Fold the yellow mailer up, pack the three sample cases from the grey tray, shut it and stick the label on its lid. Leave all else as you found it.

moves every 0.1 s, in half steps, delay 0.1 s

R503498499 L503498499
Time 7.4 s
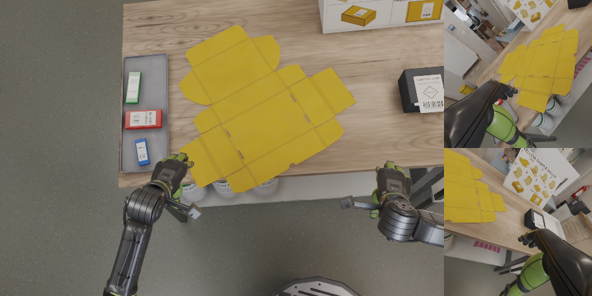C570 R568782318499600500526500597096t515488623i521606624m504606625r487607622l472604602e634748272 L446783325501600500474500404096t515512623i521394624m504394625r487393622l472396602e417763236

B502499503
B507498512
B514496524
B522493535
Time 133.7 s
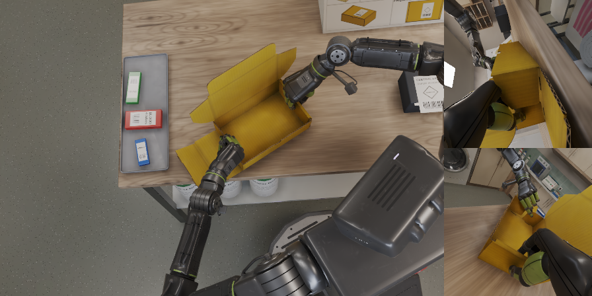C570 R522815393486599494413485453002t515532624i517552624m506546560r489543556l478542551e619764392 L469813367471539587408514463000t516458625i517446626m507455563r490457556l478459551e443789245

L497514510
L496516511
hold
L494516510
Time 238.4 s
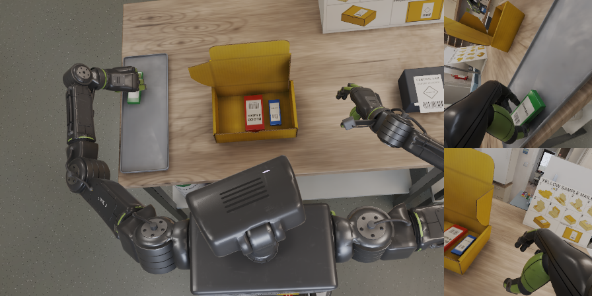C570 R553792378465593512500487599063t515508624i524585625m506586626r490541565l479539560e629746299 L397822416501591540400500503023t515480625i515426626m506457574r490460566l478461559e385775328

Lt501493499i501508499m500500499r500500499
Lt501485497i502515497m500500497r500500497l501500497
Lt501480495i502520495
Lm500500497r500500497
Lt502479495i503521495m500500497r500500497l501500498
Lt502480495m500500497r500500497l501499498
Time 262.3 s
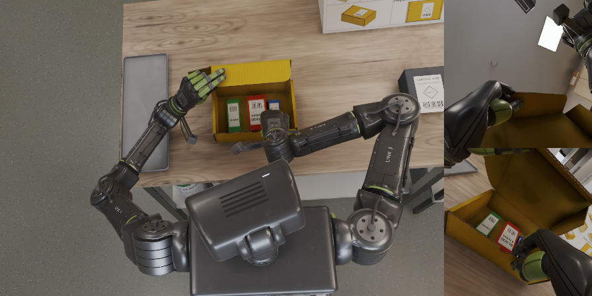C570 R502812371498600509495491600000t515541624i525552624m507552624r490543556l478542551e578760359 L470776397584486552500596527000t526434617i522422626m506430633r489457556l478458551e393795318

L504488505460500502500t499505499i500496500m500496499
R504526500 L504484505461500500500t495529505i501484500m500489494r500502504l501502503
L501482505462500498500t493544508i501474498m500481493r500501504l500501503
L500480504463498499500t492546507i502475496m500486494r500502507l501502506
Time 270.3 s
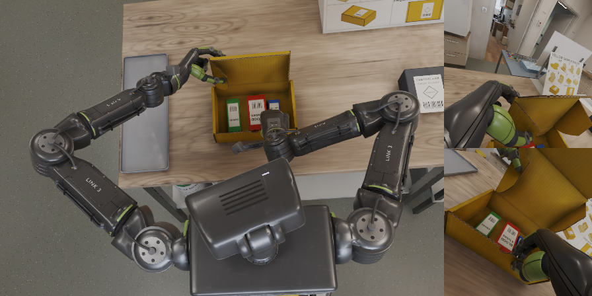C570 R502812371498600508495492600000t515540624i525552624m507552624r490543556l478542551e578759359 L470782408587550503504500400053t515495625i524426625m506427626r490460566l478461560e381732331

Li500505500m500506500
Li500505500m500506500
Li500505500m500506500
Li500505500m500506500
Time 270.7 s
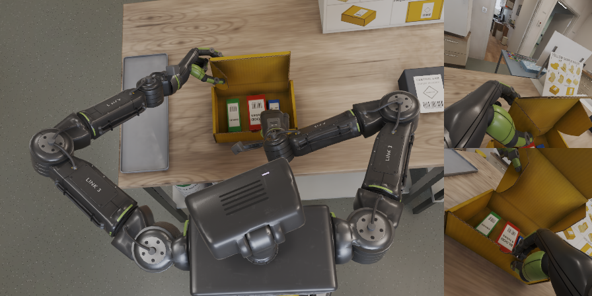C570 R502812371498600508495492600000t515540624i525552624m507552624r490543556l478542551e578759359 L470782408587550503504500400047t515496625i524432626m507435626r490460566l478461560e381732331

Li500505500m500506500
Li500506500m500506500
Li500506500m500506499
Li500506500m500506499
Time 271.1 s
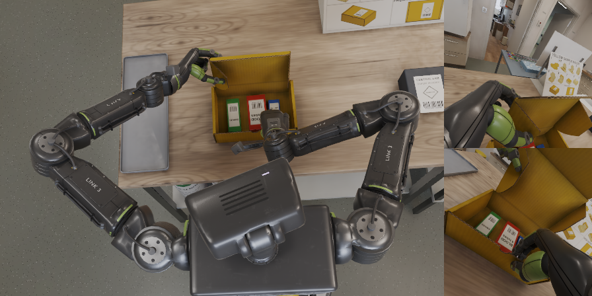C570 R502812371498600508495492600000t515540624i525552624m507552624r490543556l478542551e578759359 L470782408587550503504500400040t515496625i524439626m506443626r490460566l478461560e381732331

Li500506500m500506500
Li500506500m500500499
Li500506500
Lt501485500i499505498m499507497r500500499l501500499
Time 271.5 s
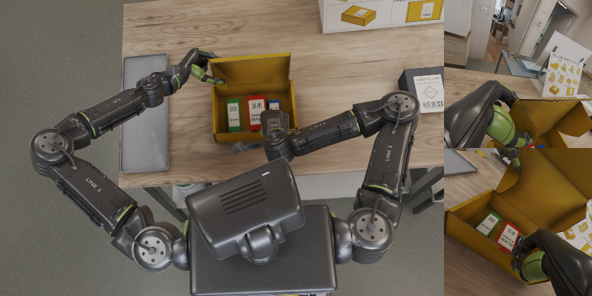C570 R502812371498600508495492600000t515540624i525552624m507552624r490543556l478542551e578759359 L470782408587550503504500400037t515497624i524446626m507446625r490460566l478461560e381732331

Lt502468497i497512494m498514494r500500497l501500497
Lt503456491i495517490m498519490
Lt503466491i496515491m499516489r500500497l501500497
Lt502473490i495515494m499518491r500500497l501500497
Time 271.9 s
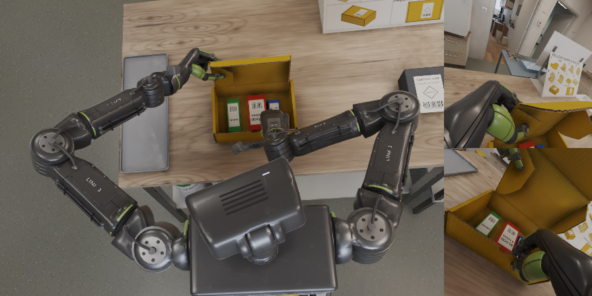C570 R502812371498600508495492600000t516540624i525552624m507552624r490543556l478542551e578759359 L471782408587550503504500400002t516473623i522456621m505455622r490460564l479461557e381733331

L497498501t501477492i495514495m498515493
L498500499t502473489i495516492m498517490r500500497l500500498
Ll500500498
L501500498t502469489i496511494m498513491r500499497l500500498
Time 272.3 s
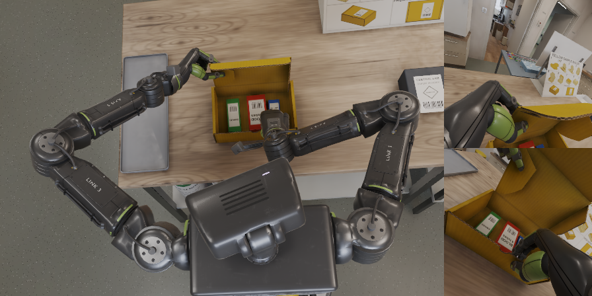C570 R502812371498600508495492600000t516540624i525552624m507552624r490543556l478542551e578759359 L470782408587550503504500400001t515475623i521459622m506458623r490460560l479461554e381733331

Lt503465486i496511493m498514489r500499497l500499498
hold
L500500500m498515489r500499498l500499499
Lt502466487l500499499
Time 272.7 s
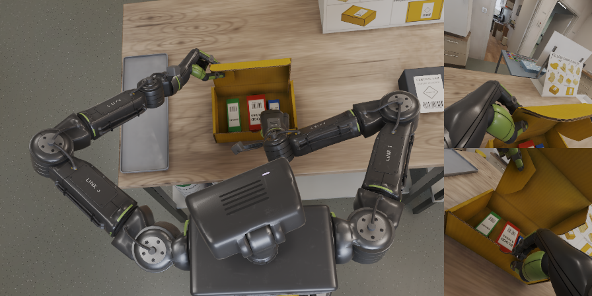C570 R502812371498600508495492600000t516540624i525552624m507552624r490543556l478542551e578759359 L470782408587550503504500400001t515474623i522458622m506458623r490459557l478460552e380733331

L500500500
Li496511494r500498499l500499500
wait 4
Lt501467487m497516488
hold
hold
Li496510495m497516488
hold
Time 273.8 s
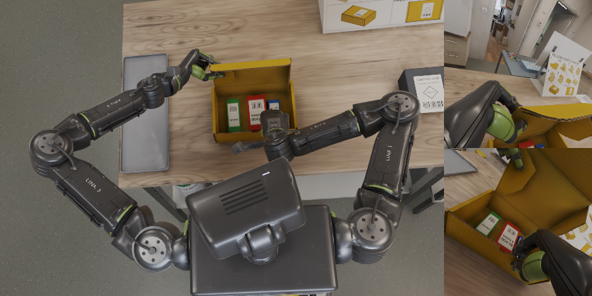C570 R502812371498600508495492600000t515540624i525552624m507552624r490543556l478542551e578759359 L470782408587550503504500400001t515474623i522458623m506458623r490457556l478458551e380733331

Lt501468487i496509495
Li497508496
hold
Lt499476492i498505498m498513491l500499499
Lt500472490i498508496m498514490
Lt500468488i497510495m497516488
Lt499473491i498505497m498514490
hold
Lt500469489i498506497m497515489
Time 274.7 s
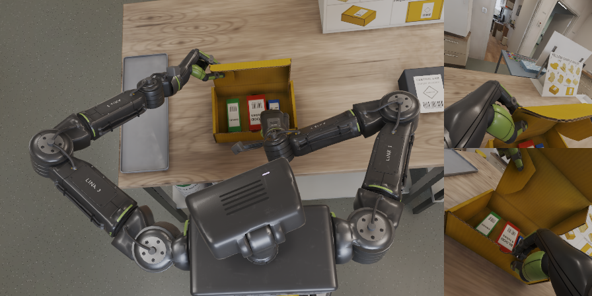C570 R502812371498600508495492600000t515540624i525552624m507552624r490543556l478542551e578759359 L470782408587550503504500400002t514475623i521458622m506458623r490457555l478458550e380733331

Rt504532484i495486494m498486492 Lt501466486i497509495m497517487
R504522498t501514495i498494498m499494497 Ll501501501
R504516498t500499500i500501500m500501500 L500502500t500466486i497509496
R502512497t500497500i501502500m500502500 Li497506497
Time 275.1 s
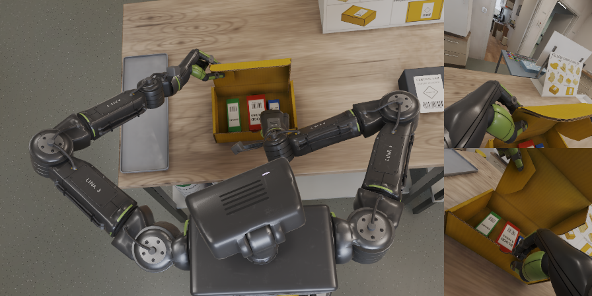C570 R502812371499600508495492600000t516540624i525553625m507553624r490543556l478542551e578759359 L470782408587550503504500400001t514474623i523458623m506458623r490457556l478458551e380733331

R503504495t500496500i500504500m500504500
R502488492t500486500i501515500m500515500r500498504l500498503
R501476491501502498500t500479500i499520500m500522500 L500502496i497509495
R501468491t500484500i500517500m500517500r500498507l501498506
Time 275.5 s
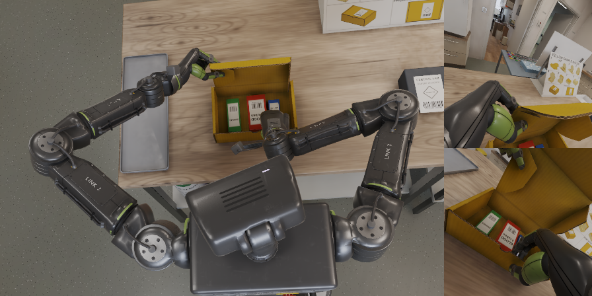C570 R502810370500600507496493600026t515526624i526567625m507568625r490542559l478540553e577758360 L470782408587550503504500400001t514474623i521458623m506458623r490457556l478458551e380732331

R501460491500500500500i498508500m500508500r500500504l501500504 Li498508496
R497444489m500502501r500500504l501500502 L500502496502500501500i498505498
R494426487504500500500l500500502e484448511 L502504492506500501500i498507497
R491412483507500500500r500500502e478408513 L502504489509500501500t499467486i498509495m497518486e495520497
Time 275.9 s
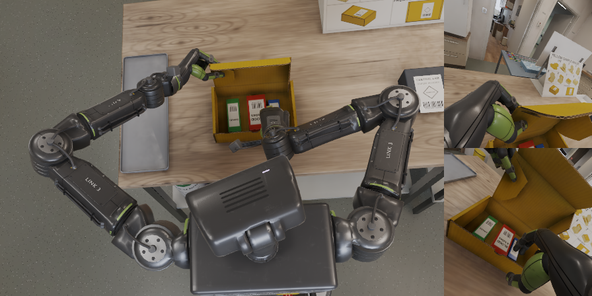C570 R501798368499600508496492600043t515518624i524575625m507576625r490541564l479540557e575751361 L470782408586550504504502400001t514474623i523458623m506458623r490457556l478458551e379734330

R490402482507500500500r500500502l500500502e475378506 L501504487509500501500i497504498e485536486
R485400477509500501500e468364495 L502504485512500500500e483546485
R479402473513500501500r500499501e459362483 L503506483513500501500i498508496
R472402472516500500500l501499501e454362468 L502506485512500500500
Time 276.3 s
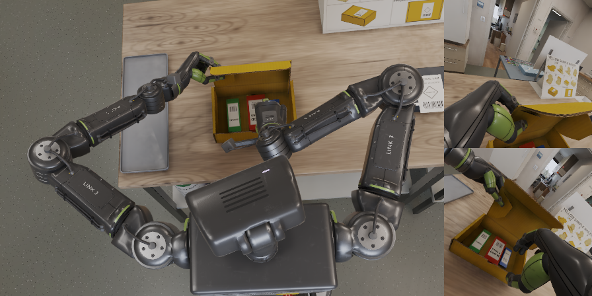C570 R497777364499599517496483599043t515518624i524575625m507576625r490541566l478540559e568723360 L470782406586550509504510401001t514473623i521456623m506457623r490457556l478458551e376741327

R474408473516500500500e460376458 L502506485512500500500i498510495
R480438483510500499500e472426469 L503510479520500502500i498511495
R485470498504500500500 L507512469528500503500
R488490509502500501500 L507516465534500502500
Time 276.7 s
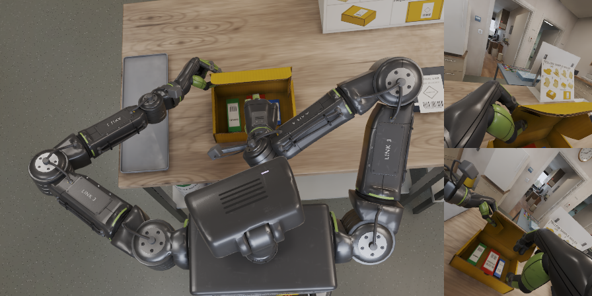C570 R492763360499597525496475597043t515518624i524575625m507576625r490540566l479539560e562705354 L470783401586549516503525403001t514473623i522457623m506457623r490457556l478459551e373753322

R489494510 L506518466537500501500t498467486i498507497
R490496508502500501500 L506520466537500501500
R490494506 L508524467534500502500
R489494507503500499500 L511524469534500502500
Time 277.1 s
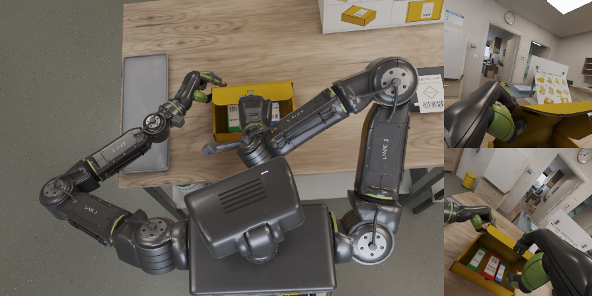C570 R489762362499597526496474597043t515518624i524575625m507576625r490540566l479539560e560705355 L470785395586543528503550414001t514473623i522457623m506457623r490457556l478459551e374774311

R489494507 L512526472537502501500
R489494507502500501500 L511526474537502501500
R489492507502500501500 L506528474535500500500e594636412
R493494503 L501524482525498501500e588604429
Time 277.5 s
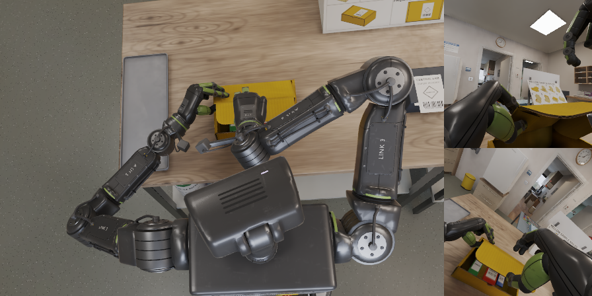C570 R486761365499596527496473596043t515518624i524575625m507576625r490540566l479539560e557705355 L471789389586535538502572431001t514473623i522457623m506457623r490457556l478459551e387801295

L501516491511498502500e550550462
R502498501502500501500 L500508500e516516489
Lt498467486m497519485e507506497
R501500498
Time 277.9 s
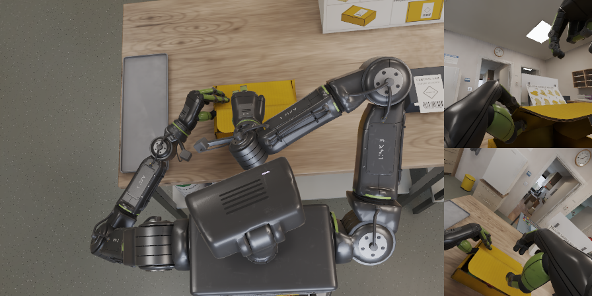C570 R486761365499596528496472596043t515518624i524575625m507576625r490540566l479539560e557705355 L471791388585533541502575434001t514473623i522457623m506457623r490457556l478459551e393807290

hold
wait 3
R502500501
hold
hold
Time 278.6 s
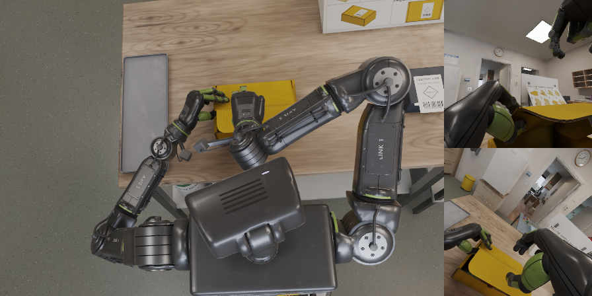C570 R486761365499596528496472596043t515518624i524575625m507576625r490540566l479539560e556705355 L471791388585533541502575434001t514473623i522457623m506457623r490457556l478459551e393807290

R501506503502500501500
R494536518513500501500
R489568531525500501500
R489572531522498502500e456532516
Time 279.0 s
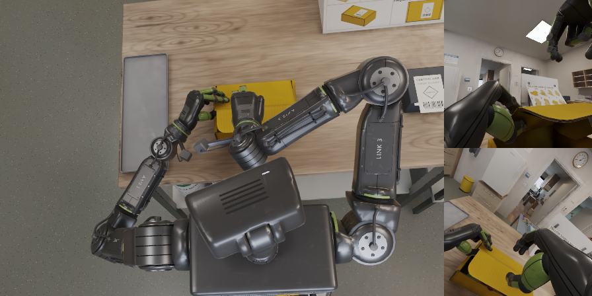C570 R484767368499594534496466594043t515518624i524575625m507576625r490540566l479539560e551709357 L471791388585533541502575434001t514473623i522457623m506457623r490457556l478459551e393807290

R493558524515498502500
R498544511511500502500
R503536502509500501500
R503534499513500501500
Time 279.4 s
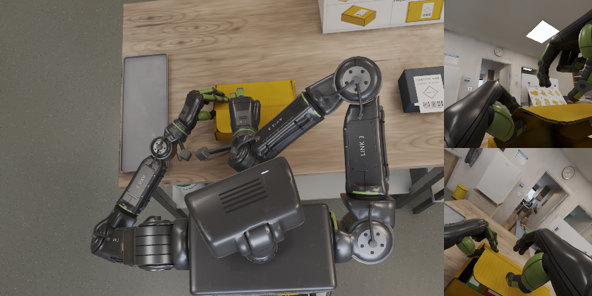C570 R483779373498590544496455589043t515518624i524575625m507576625r490540566l479539560e545715360 L471791388585533541502575434001t513473623i522458623m506457623r490457556l478459551e393807290

R503534499518500501500
R501532505521500501500e463538508
R500530512522500502500t499500501e474550512 Li498505497m497520484
R501526517516500500500e492552514
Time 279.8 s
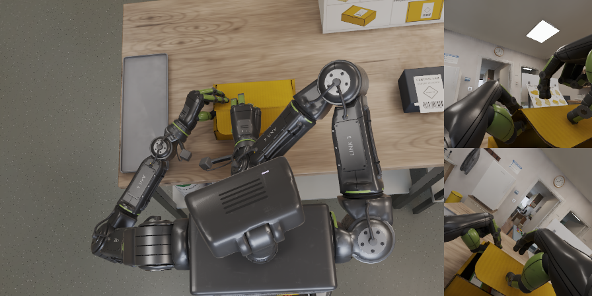C570 R483786374497583556496444583043t515517624i524575625m507576625r490540566l479539560e539723362 L471791389585533541502575434001t512474623i521458623m506457623r490457556l478459551e393807290

R503522523507500500500e512546512 Li498507497
R504518525t500501500 Li499509496
R503514523 Li499507497
R502506515 Lt500466485i499502499
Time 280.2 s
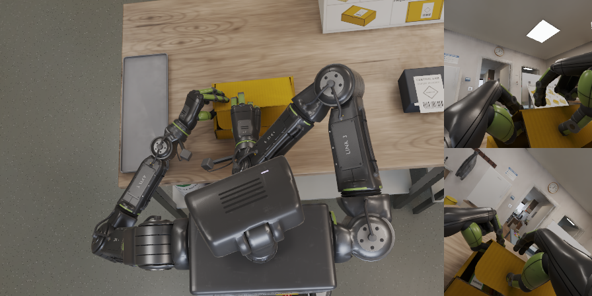C570 R483790379497580560496440580043t514517625i524575625m507576625r490540566l479539560e541729363 L471792389585533541502575434001t512474623i521459622m506458622r490457556l478459551e393807290

R503502507 Li499507496
R502500504 Li498509495
Rt502501500 Li499506497
Rt502502500
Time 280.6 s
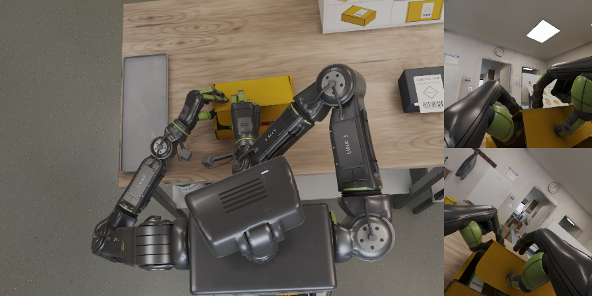C570 R482791380497580560496440580043t514517624i524575625m507576625r490540566l479539560e541729363 L471792389585533541503575434001t511475623i521459622m506458622r490457556l478459551e393807290

R502502508500498500500 Li499501500
R504506514500496500500
R505510512 L504498493503500499500
R503514507502498501500t502502500 L504502489504500500500t502465485i499504498
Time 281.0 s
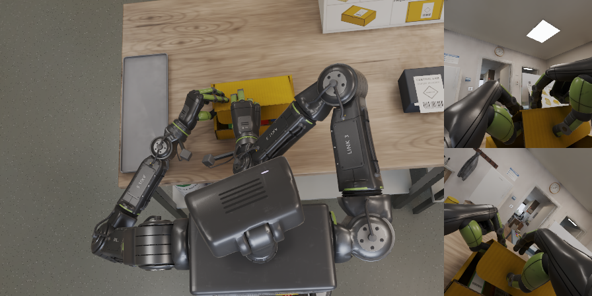C570 R482792382496580560494440580043t514518624i524575625m507576625r490540566l479539560e543729364 L471792389585533542503575434001t511474623i522458623m506458622r490457556l478459551e394808290

R503516499 L505508487506502501500
R502516497t503502500 L506508485507502500500
R502518497503500499500 L506512485507502500500i499501500
R501518494506500501500t503502500e491528504 L506512485507502500500
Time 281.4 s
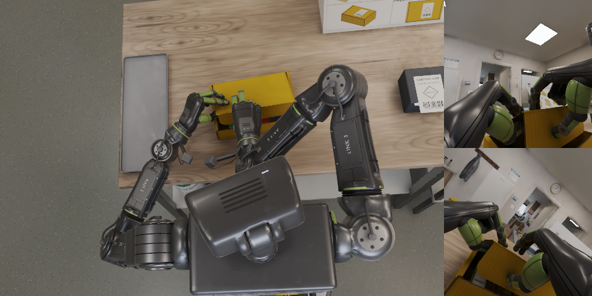C570 R483795381495580560493440580043t514517624i524575625m507576625r490540566l479539560e541732364 L471794388584531544503579439001t511475623i522459622m506458622r490457556l478459551e401813285

R501518494508500502500t503503500e491534504 L506514485507502500500
R503516495508500502500e492532502 L505514487506502501500t503465485i499503498
R501510494502502501500t503503500e499524502 L506510490e510508492
R501504491496502500500 L505508491500502500500e499506497
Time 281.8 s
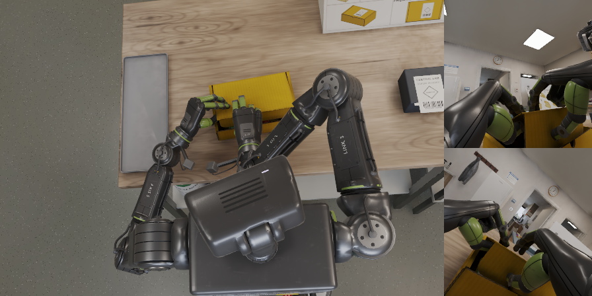C570 R483799380495577563494436577044t515517624i524575625m507576625r490540566l479539560e540739365 L471796386584529546502583444002t510474623i522458622m506457622r490457556l478459551e408816282

R501498494496500500500 Lt504465485i499501500m497521484
Rt503504500
hold
Lt505465485i499503498
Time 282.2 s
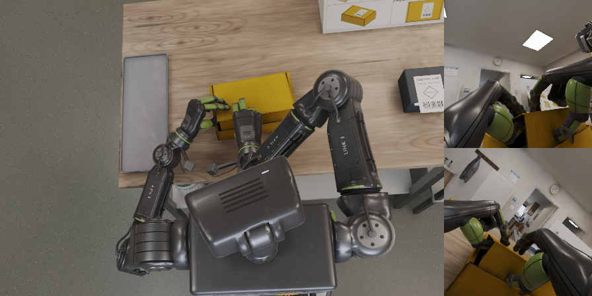C570 R483800379495579561493439579044t515517624i524575625m507576625r490540566l479539560e541739365 L471797386584528546502583444002t510474623i522458623m506456623r490457556l478459551e408817282

Rt503505500 Lt504472490i499503499m498517488
R506498501497498501500 Lt501490498i500501500m499506497
R513498501496496500500 Lt500501500i500499501m500499500
R518496501496494500500t503505500 Lt500503500i500497501m500497500
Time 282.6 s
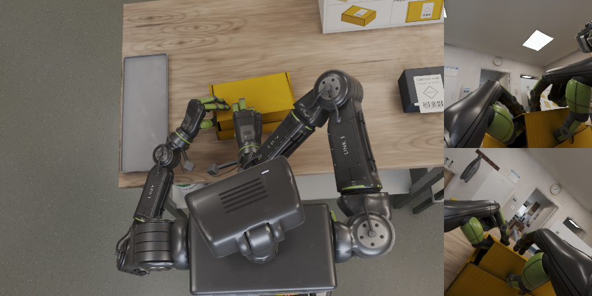C570 R483800378494580560492440580043t516517625i524575625m507576625r490540566l479539560e543738365 L471797385584528546502583444003t510475623i522458623m506456623r490457556l478459551e408817282

R518496501496494500500t501505500 Lt500505499i501493502m500495500
R516496500496494500500 L504498498t503509500i501479501m500481500r500502504l500500503
R513498498t498503500m499499500e522502502 L501496498t505506501i501475500m500479500l500501503
R508498498498498499500e518508501 L500492500t506503501i500483500m499483501r500502506l501502506
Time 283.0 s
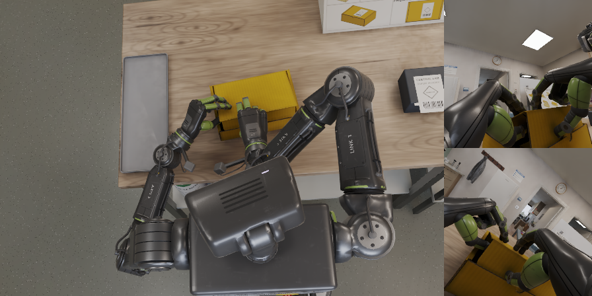C570 R486800379492582557489442581042t518520625i524576625m507577626r490540566l479539560e549736365 L471797385585529545502582443026t511484623i523444625m507442623r490458558l478459553e407816282

Rt498502499e509504501 L502490501t506499502i500494501m500494502l500501503
Rt498501499m500497499 L500490500t505496501m500500501r500500504l500500503
Rt497501499 L497488498t504494501r500500502l500500502
L486492496t503493500m500501500r500500502
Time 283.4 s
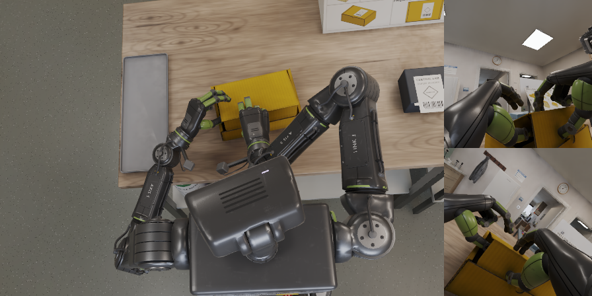C570 R487800378492582557488443581042t516520624i524577625m506577625r490540566l479539560e550737365 L471796386585529545502582443040t516487625i523433625m506432625r490459563l478460557e406815282

Rt498500500i500498501 L475494495t502492499r500500502
L470496496t501492499l500500501
Rm500497499 L468496495t500493499r500501501
Rt499500500 L456492492
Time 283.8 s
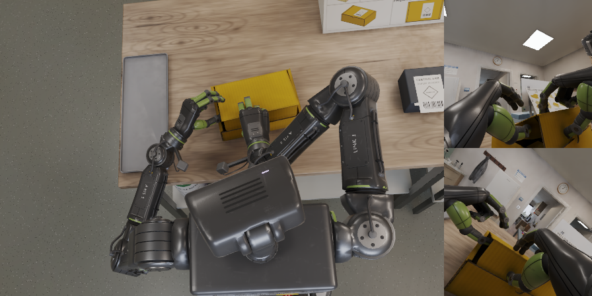C570 R487800378492582557488443581042t514519624i524576626m506577625r490540566l479539560e550737365 L465795385585529545502582443034t517482625i523433625m506433625r490459565l478460559e403814280

Rt500499500m500497500 L448488490t499497500l501501501
R502502497496500500500i500498499 L451488492t498499500
R503504495489500498500e516508500 L463490492t498497500
R503508490479500497500 L482494494t498496500
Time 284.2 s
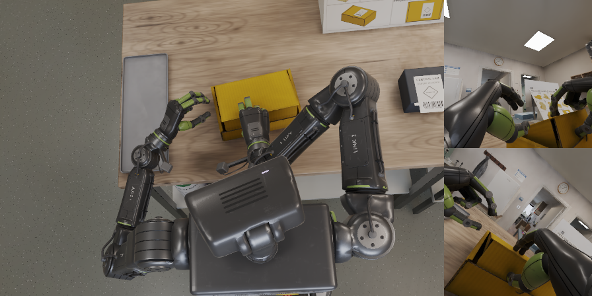C570 R487800378492583555488445582042t514518624i524575626m506575625r490540566l479539560e551738365 L454793383585529545502582443030t516477624i523433625m506433625r490460566l479461560e399811277

R504510489473500495500 L497496498t499497500
R504510489472500497500t501500500
R504510489472500497500i499500500
R503514490474500496500i500501500
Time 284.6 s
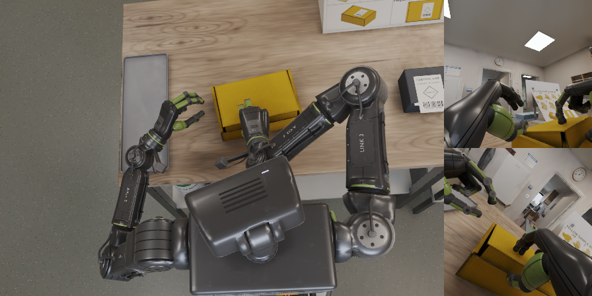C570 R487803376494593537486462592042t515518624i524574625m506576626r490540566l479539560e557737365 L453793383585529545502582443026t515474624i523433625m506433625r490460566l479461560e398811277

R502516492480500498500
R501514494488500497500
R502512497492500498500
R504512498e502502501
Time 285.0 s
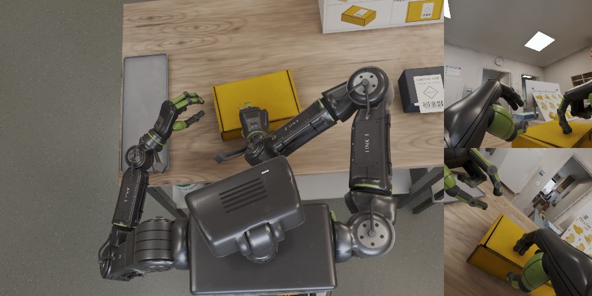C570 R487806374497597525486475596042t515518624i524575625m506575625r490540566l479539560e559739365 L453793383585529545502582443026t515474624i523433625m506433625r490460566l479461560e398811277

R504510498e497502501
R501506498
Rm500499500
hold
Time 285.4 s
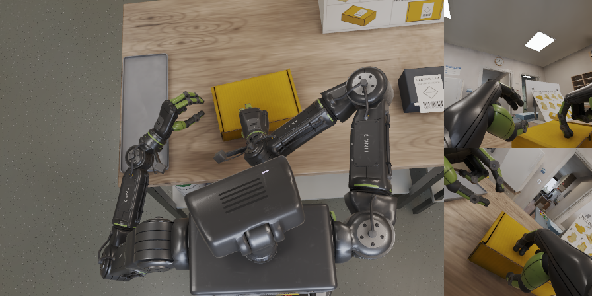C570 R487808374497597525486475596041t515518624i524575625m506574625r490540566l479539560e558739365 L453793383585529545502582443026t515474624i523433625m506433625r490460566l479461560e398811277

Rm500500501
hold
Rm500501501
Ri500501501 L502496497
L500496496
hold
Ri500501500m500501501
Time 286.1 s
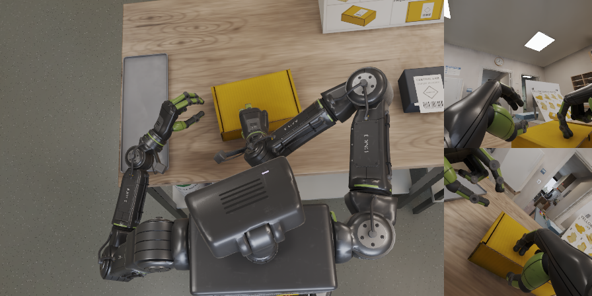C570 R487808374497597525486475596042t515518624i524575626m506575625r490540566l479539560e558739365 L452793383585529545502582443026t515474624i523433625m506433625r490460566l479461560e398811277

hold
Rm500502501 L503498499
R504500498
R504490498
R502480497
R503470495
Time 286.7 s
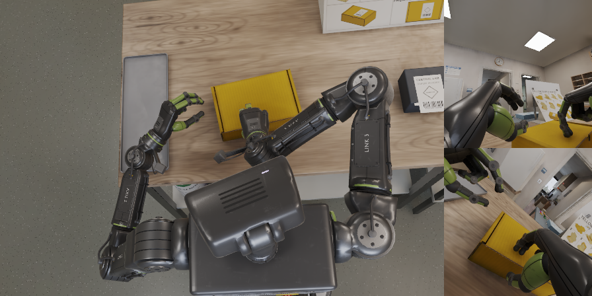C570 R487806374497597524485476596043t515518624i524576626m506577626r490540566l479539560e559738365 L452793383585529545502582443026t515474624i523433625m506433625r490460566l479461560e398811277

R504454489m500499499
R505432480e509454493
R505440480i500499500e504456493
R504468489
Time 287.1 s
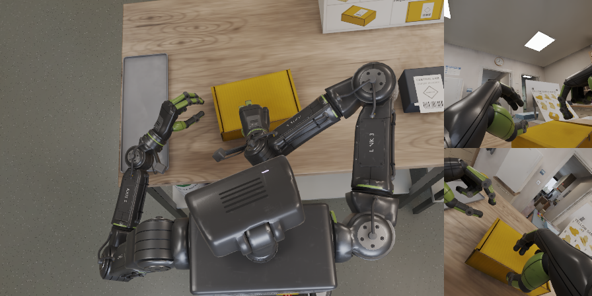C570 R488794370497597524486476596042t515519624i524576626m506576625r490540566l479539560e560730364 L452793383585529545502582443026t515474624i523433625m506433625r490460566l479461560e398811277

hold
hold
hold
B497497500
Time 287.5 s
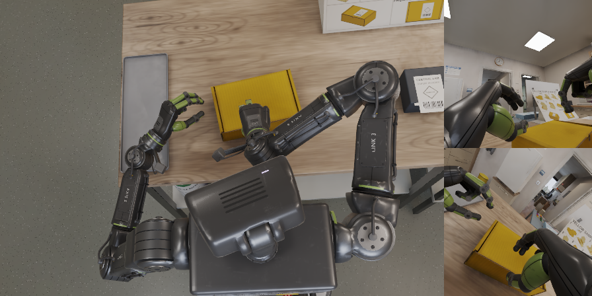C570 R488793370497597524486476596042t515519624i524575626m506575625r490540566l479539560e560729363 L452793383585529545502582443026t515474624i523433625m506433625r490460566l479461560e398811277

B488488500
B477477499
B469469499
B465465499
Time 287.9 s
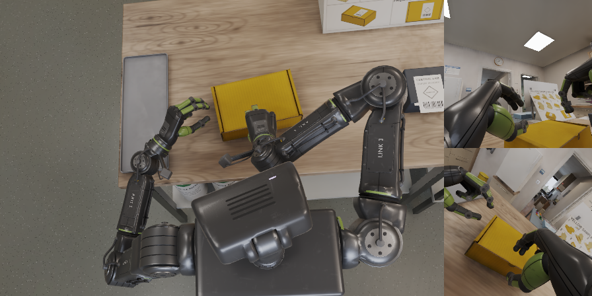C570 R497793362497597524486476596042t515519624i524575626m506576625r490540566l479539560e570729355 L461793375585529545502582443026t515474624i523433625m506433625r490460566l479461560e407811268

B467467499
B475475499
B486486500
hold
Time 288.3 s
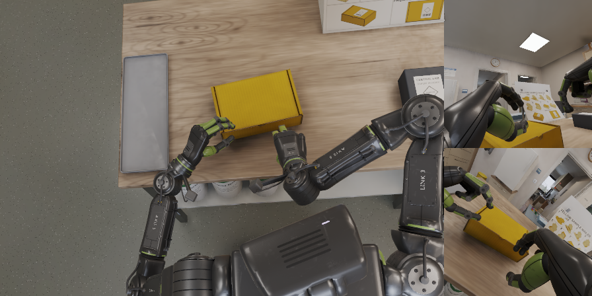C570 R511793350496597524486475596042t515519624i524575626m506576625r490540566l479539560e581729344 L475792362585529545501583444026t515474624i523433625m506433625r490460566l479461560e419811258

hold
hold
hold
hold
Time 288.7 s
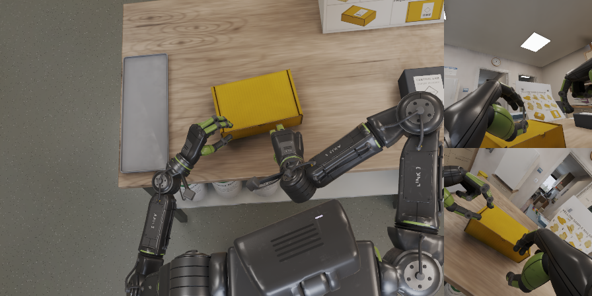C570 R509794352497597524486476596042t515519624i524575626m506576625r490540566l479539560e581729344 L473793365585529544502582443026t515474624i523433625m506433625r490460566l479461560e419811258

hold
hold
hold
hold
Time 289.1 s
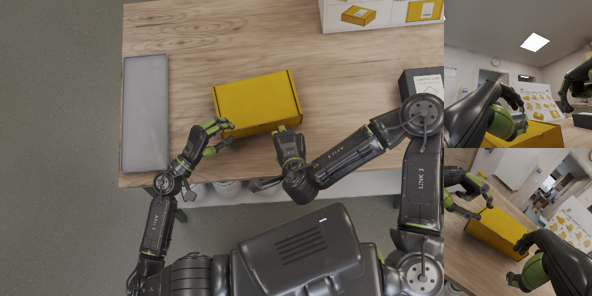C570 R509793351497597524486476596042t515519624i524575626m506576625r490540566l479539560e581729344 L474793364585529545502582443026t515474624i523433625m506433625r490460566l479461560e419811258

hold
Rt500499500i500502500m500499500
Rt500492501i499509501m499491497
Rt500482501i496520501m499476480
